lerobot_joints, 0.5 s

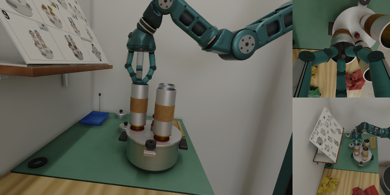R joints -11 50 70 -24 -87 -147, 659 61 284, -1 -1 -100, -88 47 0, 18, tips 0 -17 153, 15 9 152, -15 9 152. Torso joints 776. Base. Camera 620 568 341, 2 -97 -22, -100 -4 7
{"j1.pos": -10.6, "j2.pos": 49.5, "j3.pos": 70.1, "j4.pos": -24.3, "j5.pos": -87.0, "j6.pos": -147.5, "grip.pos": 12, "thumb_x.pos": 0.0, "thumb_y.pos": -16.5, "thumb_z.pos": 152.5, "index_x.pos": 15.4, "index_y.pos": 8.9, "index_z.pos": 152.0, "middle_x.pos": -14.7, "middle_y.pos": 8.5, "middle_z.pos": 152.1, "t1.pos": 776.1, "forward.pos": 0.0, "left.pos": 0.0, "turn_left.pos": 0.0}

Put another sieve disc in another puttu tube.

{"j1.pos": -10.6, "j2.pos": 51.7, "j3.pos": 71.6, "j4.pos": -24.2, "j5.pos": -90.2, "j6.pos": -149.0, "grip.pos": 12, "thumb_x.pos": 0.0, "thumb_y.pos": -16.3, "thumb_z.pos": 152.4, "index_x.pos": 14.5, "index_y.pos": 9.0, "index_z.pos": 152.0, "middle_x.pos": -14.6, "middle_y.pos": 8.8, "middle_z.pos": 151.7, "t1.pos": 776.1, "forward.pos": -0.1, "left.pos": 0.0, "turn_left.pos": 0.0}
